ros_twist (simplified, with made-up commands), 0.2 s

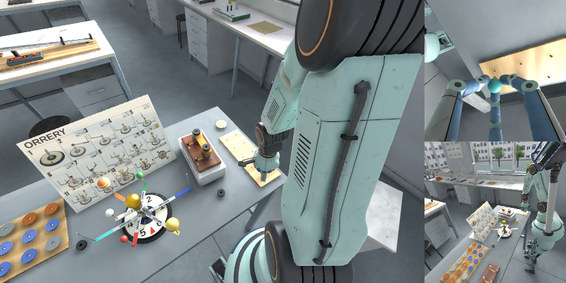R 216 -195 912, -5 -14 -99, 66 -75 7, 22, tips 0 -19 146, 16 9 147, -17 10 146. Base. Camera 34 168 1541, 52 -34 -78, -55 -84 0

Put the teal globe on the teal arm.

twist: {linear: {x: -0.001, y: 0.001, z: 0.046}, angular: {x: 0.00, y: 0.00, z: 0.00}}
gripper: {position: 0.007}
thumb: {thumb_x: 0.000, thumb_y: 0.000, thumb_z: 0.000}
index: {index_x: 0.000, index_y: 0.000, index_z: 0.000}
middle: {middle_x: 0.000, middle_y: 0.000, middle_z: 0.000}
cmd_vel: {linear: {x: 0.000, y: 0.000}, angular: {z: 0.00}}
